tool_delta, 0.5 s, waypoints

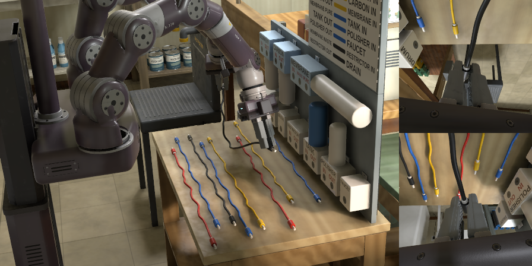R 136 737 1576, 21 91 -35, 88 -2 48, 12. L 33 733 2040, 5 91 41, -100 4 5, 12. Base. Camera 903, -3 40 91, 100 6 0

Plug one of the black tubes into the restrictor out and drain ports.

R541535458476502465488 L536444451525503534488 B500500500
